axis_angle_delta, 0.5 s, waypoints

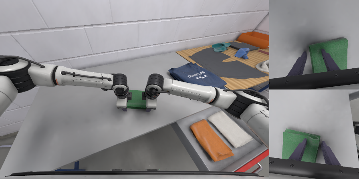R 460 -85 826, 21 -2 -98, -98 5 -21, 54. L 466 60 822, 21 -1 -98, 98 -5 21, 55. Base. Head 0 48. Camera 149 0 1328, 67 0 -74, 0 -100 0

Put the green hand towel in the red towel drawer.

right position: 0.1 0.0 -0.3
left position: 0.0 0.0 -0.3; gripper: 5.5
base: 0.0 0.0 0.0
